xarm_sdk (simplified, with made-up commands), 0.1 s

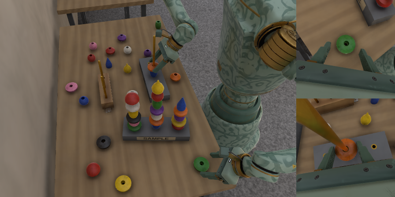R 462 8 100, 63 11 -77, 16 -99 -1, 55. L 300 460 42, 51 -37 -77, -59 -81 0, 74. Base. Camera 529 777 826, -3 -62 -78, -100 6 0
right.set_servo_cartesian([461.5, 7.9, 100.0, -179.4, -39.6, 9.0])
right.set_gripper_position(428)
left.set_servo_cartesian([299.7, 459.6, 42.0, -179.8, -39.3, -36.3])
left.set_gripper_position(572)
base.move(0.0, 0.0, 0.0)

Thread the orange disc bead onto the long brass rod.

right.set_servo_cartesian([461.9, 8.1, 97.5, -179.4, -39.7, 8.6])
right.set_gripper_position(505)
left.set_servo_cartesian([299.7, 459.6, 41.9, -179.8, -39.3, -36.3])
